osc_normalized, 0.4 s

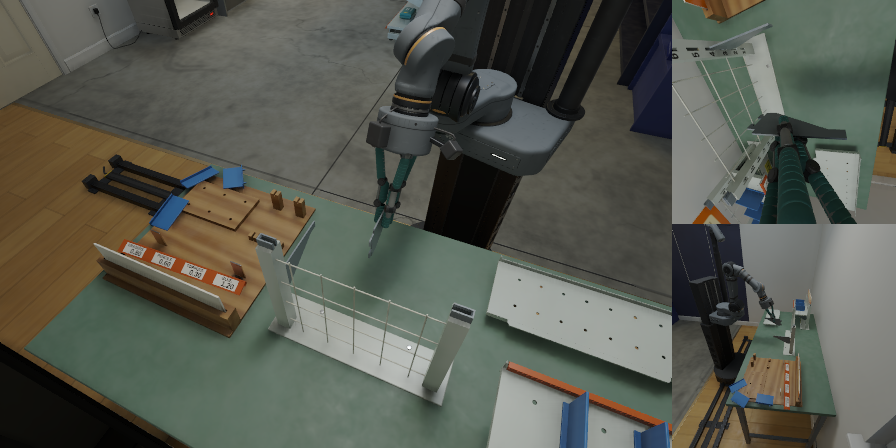R 536 35 224, 40 11 -91, -63 -69 -36, 7. Base. Camera 958 290 768, -49 -44 -75, -64 76 -3

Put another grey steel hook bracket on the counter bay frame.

[-0.041, 0.566, -0.194, 0.000, 0.000, 0.000, 1.00, 0.000, 0.000, 0.000]
